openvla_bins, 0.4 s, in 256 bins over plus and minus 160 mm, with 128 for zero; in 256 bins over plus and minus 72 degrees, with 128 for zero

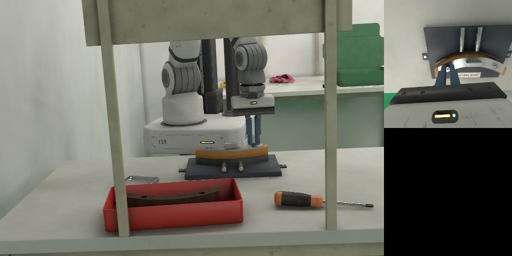R 168 33 1399, 6 98 21, -100 6 1, 9. Camera 1255, -6 -98 -21

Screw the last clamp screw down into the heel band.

128 128 128 133 204 145 0
